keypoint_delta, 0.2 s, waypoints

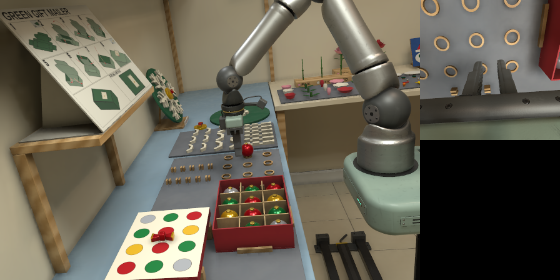R 25 439 1046, 0 100 0, -10 0 -100, 21. Base. Camera 551, -5 35 94, 99 14 0

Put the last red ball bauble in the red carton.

R511499553500501501500501501
